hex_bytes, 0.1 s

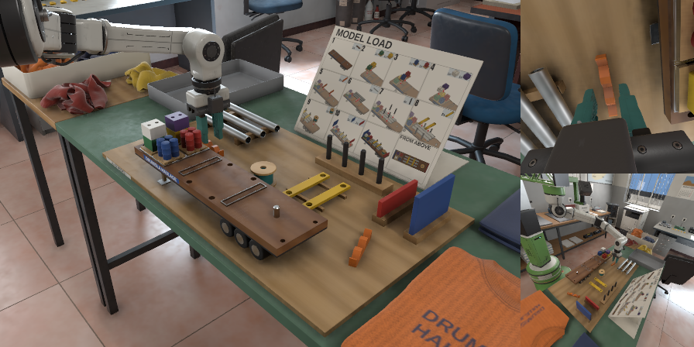R -135 553 1116, 0 100 -1, -81 0 -58, 32. Base. Camera 606, -1 51 86, 100 2 0

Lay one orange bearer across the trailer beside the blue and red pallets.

7FF8058528018007F1AA2800800800
